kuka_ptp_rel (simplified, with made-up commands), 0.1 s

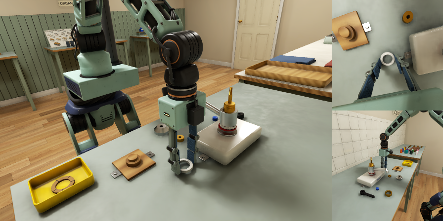R joints 14 46 16 90 -16 45 9, 580 -28 32, 0 0 -100, 1 100 0, 46. Torso joints 385. Base. Camera 862 -307 374, -70 57 -44, 65 75 -6

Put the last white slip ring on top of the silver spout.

PTP_REL {A1 0.32, A2 -2.06, A3 0.44, A4 -0.12, A5 0.71, A6 2.13, A7 -0.49}
GRIP(36.8)
